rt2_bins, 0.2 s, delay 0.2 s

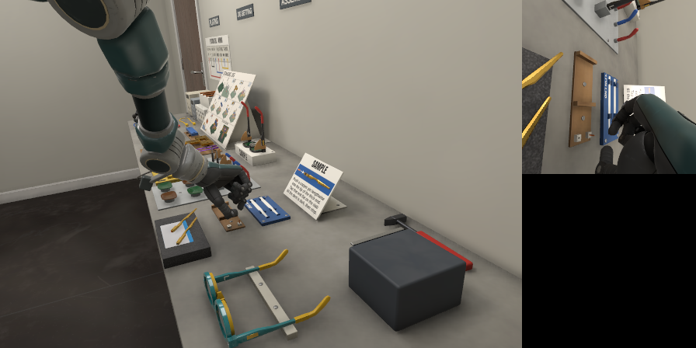R 499 -279 36, 29 -48 -83, 84 53 -2, 7, tips 18 31 106, 18 63 108, 7 43 74, -10 40 66, -22 39 59. Base. Camera 130 -868 382, 55 76 -35, 79 -61 -7

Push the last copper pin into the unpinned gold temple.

0 128 127 128 127 128 127 238 128 128 128 128 128 128 128 128 128 128 128 128 128 128 128 128 128 128
